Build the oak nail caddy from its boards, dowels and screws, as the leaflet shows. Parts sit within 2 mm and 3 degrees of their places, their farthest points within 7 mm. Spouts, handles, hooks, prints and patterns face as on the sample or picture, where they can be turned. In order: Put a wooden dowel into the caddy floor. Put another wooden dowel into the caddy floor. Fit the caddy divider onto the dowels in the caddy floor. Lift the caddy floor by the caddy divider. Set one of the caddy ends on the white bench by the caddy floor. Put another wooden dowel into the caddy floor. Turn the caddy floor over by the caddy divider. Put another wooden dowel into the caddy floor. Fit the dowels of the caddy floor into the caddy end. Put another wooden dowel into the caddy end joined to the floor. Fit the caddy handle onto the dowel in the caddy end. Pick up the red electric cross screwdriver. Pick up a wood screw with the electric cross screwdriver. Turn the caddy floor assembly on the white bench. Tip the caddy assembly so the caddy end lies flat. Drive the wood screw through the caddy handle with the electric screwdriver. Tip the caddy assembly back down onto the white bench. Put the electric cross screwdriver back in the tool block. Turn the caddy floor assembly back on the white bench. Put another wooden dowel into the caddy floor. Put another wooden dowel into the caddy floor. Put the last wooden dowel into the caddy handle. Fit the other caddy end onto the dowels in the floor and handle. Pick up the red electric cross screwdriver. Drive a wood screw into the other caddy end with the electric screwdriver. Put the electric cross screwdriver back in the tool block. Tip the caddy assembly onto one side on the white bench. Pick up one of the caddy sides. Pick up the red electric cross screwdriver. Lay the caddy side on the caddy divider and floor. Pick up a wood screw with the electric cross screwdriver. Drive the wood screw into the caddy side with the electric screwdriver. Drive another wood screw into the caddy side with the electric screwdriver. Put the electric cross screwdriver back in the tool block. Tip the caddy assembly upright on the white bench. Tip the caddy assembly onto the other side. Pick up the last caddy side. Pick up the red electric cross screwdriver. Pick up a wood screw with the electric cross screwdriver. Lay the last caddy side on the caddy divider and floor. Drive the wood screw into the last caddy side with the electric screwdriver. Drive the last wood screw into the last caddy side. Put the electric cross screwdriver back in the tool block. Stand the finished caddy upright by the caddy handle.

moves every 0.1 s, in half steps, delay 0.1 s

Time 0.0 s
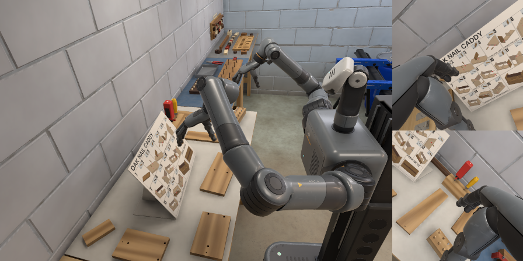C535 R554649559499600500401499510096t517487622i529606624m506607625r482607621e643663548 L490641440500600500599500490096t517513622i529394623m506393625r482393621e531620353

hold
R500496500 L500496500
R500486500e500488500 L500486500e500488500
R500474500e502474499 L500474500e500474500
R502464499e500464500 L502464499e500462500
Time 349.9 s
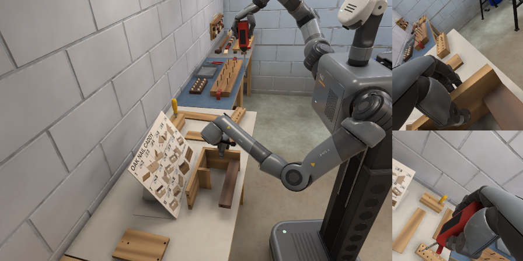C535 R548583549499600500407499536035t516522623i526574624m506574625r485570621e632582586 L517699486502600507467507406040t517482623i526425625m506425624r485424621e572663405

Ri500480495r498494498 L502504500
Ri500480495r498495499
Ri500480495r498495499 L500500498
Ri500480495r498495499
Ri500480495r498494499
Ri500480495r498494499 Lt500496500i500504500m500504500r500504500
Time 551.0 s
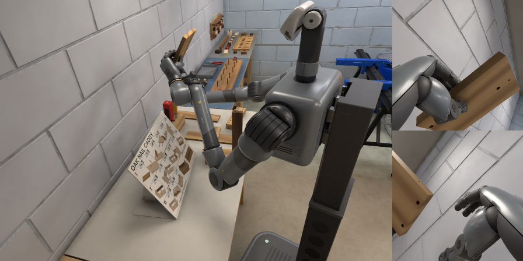C535 R459620555450468420468421552079t517499624i528595625m506595625r483595621e563648537 L475595525530490595576563483009t517469623i524443624m506444624r487444621e513676416

L552552470509494536500e504514420
L553554471509494536500e504510423
L552554470509494536500
L551552468509494536500
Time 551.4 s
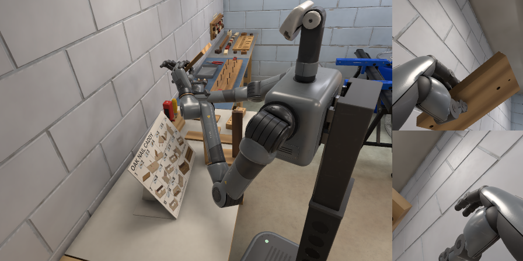C535 R459620554450468420468421552079t517499624i528595625m506595625r483595621e563648537 L485605519528491596560580490009t517469623i524443624m506444624r487444621e514678403

L550552467507494534500
L548554468507496534500
L549552469509496536500
L552552470509494536500
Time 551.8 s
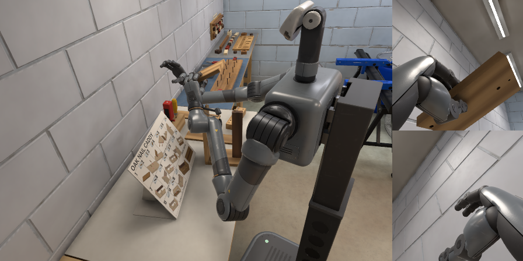C535 R459620554450468420468420552079t517499624i528595625m506595625r483595621e563649537 L498617511526493596534594498009t517469623i524443624m506444624r487444621e517678387

L552552470509494536500
L549552469509494536500
L545554470509494533500
L540554474508494529500
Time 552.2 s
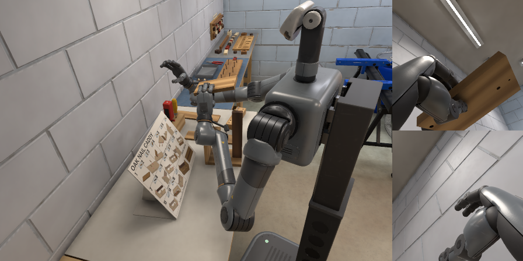C535 R459620554450468420468421552079t517499624i528595625m506595625r483595621e563649537 L510629505523493597508600505009t517469623i524443624m506444624r487444621e520677377

L530552481506496523500
L519548489503498515500t509453471i498529484m500518489r500504499
L509544496500498507500
L502534499
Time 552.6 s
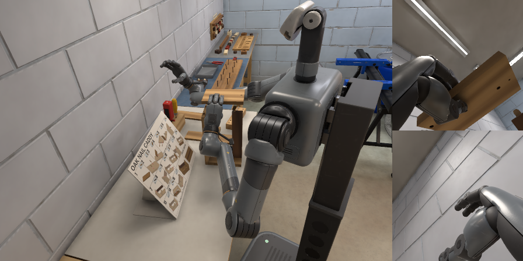C535 R459620554450468420468420552079t517499624i528595625m506595625r483595621e563649537 L516638501521492597495599509009t517469623i524443624m506444624r487444621e522676374

L498522501
L498512501r500506498
hold
hold
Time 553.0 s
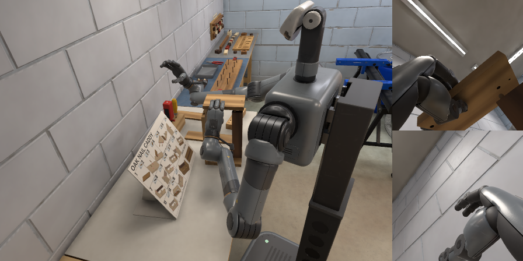C535 R459620554449468420468421552079t517499624i528595625m506595625r483595621e563649537 L516644501521493598493599509009t517469623i524443624m506444624r487444621e523677373

hold
L499500496
L498500494
L495502489
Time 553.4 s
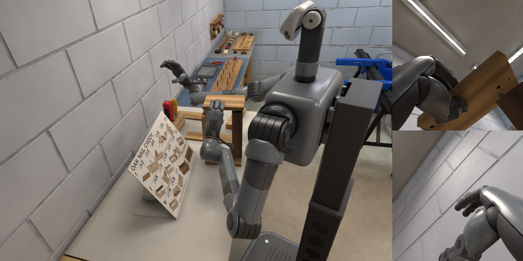C535 R459620555449468420468421552079t517499624i528595625m506595625r483595621e563649537 L516644501521493598493599509009t517469623i524443624m506444624r487445621e523676373

L494502485503500500500
L493504483503498500500
L492506486
L496506491
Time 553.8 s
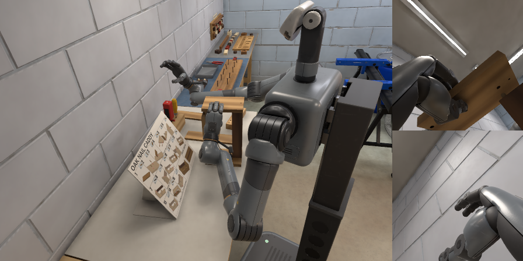C535 R459620554450468420468421552079t517499624i528595625m506595625r483595621e563649537 L514645497520492598493599510009t517469623i524443624m506444624r487445621e524675370

L499506496
L500504500
L500504500
hold
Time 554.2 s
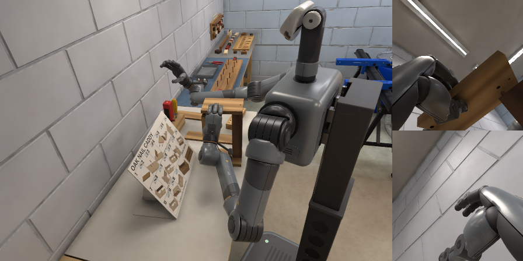C535 R459620554449468420468421552079t517499624i528595625m506595625r483595621e563649537 L514647497520492598493599510009t517469623i524443624m506444624r487445621e524675370

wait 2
L500500500
L500504500
L501508502
L501508502
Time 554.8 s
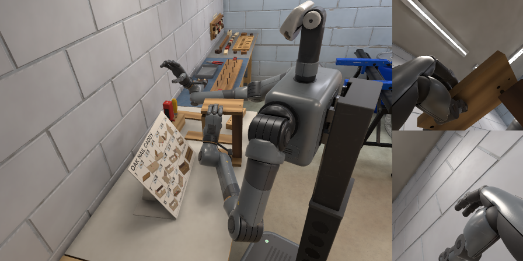C535 R459620554449468420468421552079t517499624i528595625m506595625r483595621e563649537 L514647497520492598493599510009t517469623i524443624m506444624r487445621e524675370

L502508499
L502508499
L500508500
L500504500
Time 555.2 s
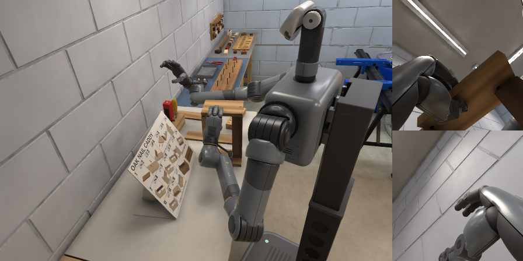C535 R459620554449468420468421552079t517499624i528595625m506595625r483595621e563649537 L514650497520492598493599510009t517469623i524443624m506444624r487445621e524675370

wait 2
Rt500499500m500499500
Rt500497500i500503500m500487498r501493500
Rt500493500i501507500m500464483r503468492
Rt500491499i501509499m500453461r504449469
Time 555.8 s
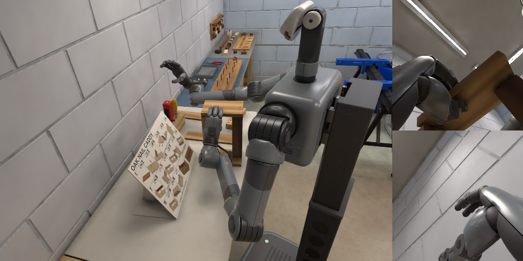C535 R459620554449468420468421552079t517497624i528597625m506587624r483591621e563649537 L514650497520492598493599510009t517468623i524442624m506444624r487444621e524675370

Rt500492498m500465456r503456452
Ri500503499m500484468r501479458
Rr500495476
Rm500499495
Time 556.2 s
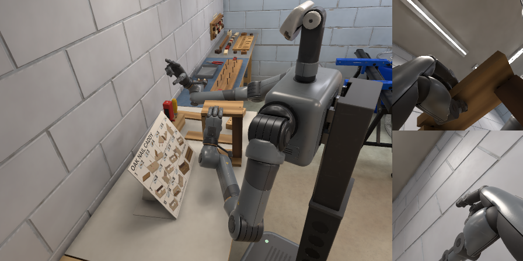C535 R459620554449468420468421552070t517488622i529605624m506544578r487541573e563649537 L514650497520492598493599510009t517468623i524442624m506444624r487444621e524675370

Rr500499496
hold
Lt508453472m500519488
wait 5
R503500498504500499500t500504501i500499500 Lt507455475i498527486m500517489r500505499
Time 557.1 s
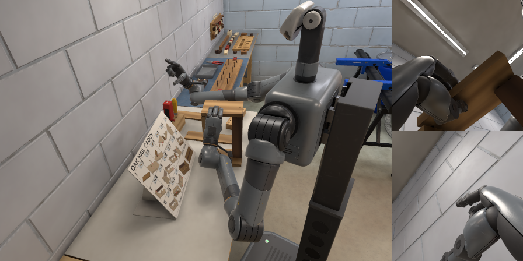C535 R459620554449468420468421552070t516487622i529605624m506544575r487540567e563649537 L514650497520492598493599510009t517468623i524442624m506444624r487444621e524675370

R505502494509498499500t500513502i499493501 Lt503478493i499513495m500508496r500502499
R512504489515494497500t500517499i499489501 L502500499t500501500i500499500m500500501r500500499
R517502483522492496500t500515495i499490500 L502498499t500501500m500499500r500499500
R521502478528492495500t501512489 Lt500501500i500499500m500499500r500498500
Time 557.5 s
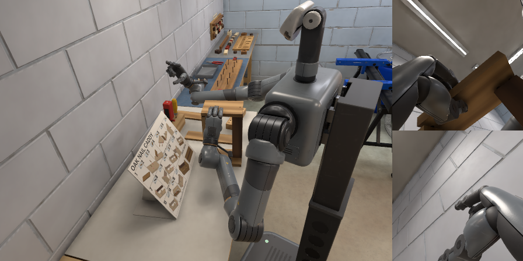C535 R461621552451476416465417543051t517502623i528594627m506544575r487540567e565648539 L514650497520492598493599510012t517470623i525441625m506442625r487443621e524675370

R525504472533492494500t501512486i500494493 Lt500501499i500498500m500498499r500498500
R526506471535490494500t500511490i499491488 L500500497t500503499i500496499m500496499r500496500
R525506472535490494500t500511494i500489484 L499500491t500507500i501490500m500489500r499487500
R523504474535490494500t500510498i500490489 L498500480t500512500i501486500m500484500
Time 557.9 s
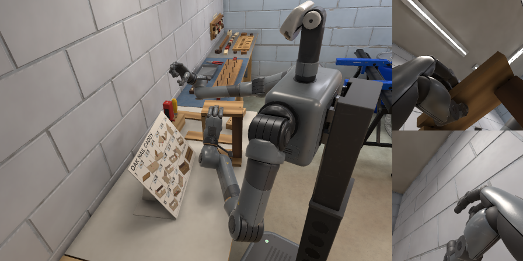C535 R466623546456500410460411520030t517517609i527582617m506544575r487540567e572645546 L514650496520492598493599510018t517473622i525438624m506439624r486440621e524675369

R523504471533490494500t500512499i499490495 L495502469t500509501i501488501r499489499
R523504471533490494500i499490499 L488502457500498500500r499491499
R523506471535490494500i499488500 L480500445501494502500
R525504470535490494500t501501499i500495498m500500499r500500499 L464496440501490502500
